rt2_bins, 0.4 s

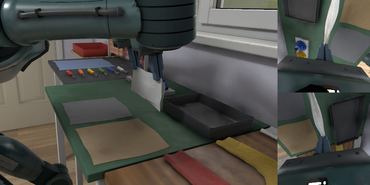R 444 -129 153, 21 0 -98, 97 7 21, 2. L 433 13 153, 21 2 -98, -97 -6 -22, 3. Base. Camera 130 -728 327, 37 87 -32, 92 -38 3

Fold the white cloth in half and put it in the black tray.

0 156 85 130 129 116 127 246 156 85 130 128 116 129 248 128 128 128
